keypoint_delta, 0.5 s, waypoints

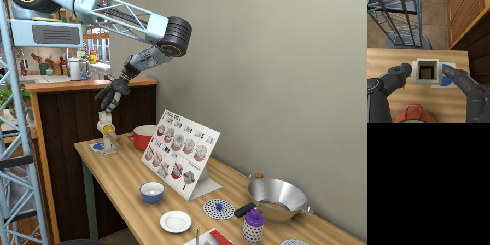R -411 332 1261, -51 81 -30, -55 -4 83, 57, tips 0 -44 176, 30 117 162, 0 36 179, -30 114 165. Camera 592, 1 30 95, 100 -3 0

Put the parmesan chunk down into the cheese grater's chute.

R515454441636498484629558479t500502500i500508494m500505500r500511491
